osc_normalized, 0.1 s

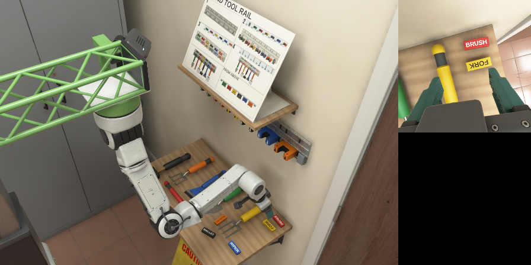R 788 -231 111, 38 -2 -93, -6 -100 -1, 74. Base. Camera 54 -841 1375, 41 61 -68, 83 -56 0

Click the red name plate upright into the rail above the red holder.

[0.097, -0.060, -0.083, -0.009, 0.055, -0.004, -0.57, 0.000, 0.000, 0.000]
